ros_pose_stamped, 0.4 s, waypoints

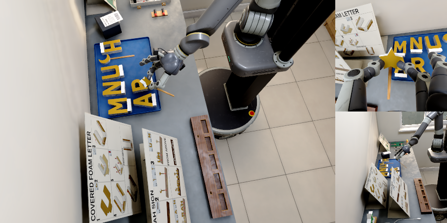R 560 187 247, 71 21 -67, 4 -96 -26, 30, tips 0 -29 176, 30 100 174, 0 25 178, -30 100 174. Base. Camera 562 663 1125, -6 -35 -94, -99 15 0
pose: {position: {x: 0.5599, y: 0.1871, z: 0.2474}, orientation: {x: -0.914, y: 0.032, z: -0.383, w: 0.129}}
gripper: {position: 0.0299}
thumb: {thumb_x: 0.0000, thumb_y: -0.0286, thumb_z: 0.1757}
index: {index_x: 0.0303, index_y: 0.1000, index_z: 0.1736}
middle: {middle_x: 0.0000, middle_y: 0.0246, middle_z: 0.1780}
ring: {ring_x: -0.0303, ring_y: 0.0999, ring_z: 0.1736}
base: {forward: 0.0000, left: 0.0000, turn_left: 0.000}

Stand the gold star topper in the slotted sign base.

pose: {position: {x: 0.5483, y: 0.2498, z: 0.2551}, orientation: {x: -0.878, y: 0.025, z: -0.464, w: 0.120}}
gripper: {position: 0.0151}
thumb: {thumb_x: 0.0000, thumb_y: -0.0250, thumb_z: 0.1746}
index: {index_x: 0.0303, index_y: 0.1080, index_z: 0.1696}
middle: {middle_x: 0.0000, middle_y: 0.0196, middle_z: 0.1761}
ring: {ring_x: -0.0303, ring_y: 0.1079, ring_z: 0.1696}
base: {forward: 0.0001, left: 0.0000, turn_left: 0.000}
